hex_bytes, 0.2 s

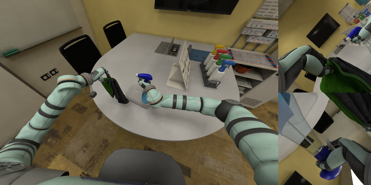R 43 414 464, 30 5 95, -95 3 30, 21, tips 14 22 104, 18 60 104, 3 53 104. L -177 359 403, 29 82 50, -41 57 -71, 4, tips 17 -22 105, 18 -40 105, 3 -37 105. Base. Head 5 46. Camera 657, -1 78 63, 100 1 0

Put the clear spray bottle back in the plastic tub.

8C380980E800800800EAC800800800800800800800800800800800800800800800FEE800800800800800800800800800800800800800800
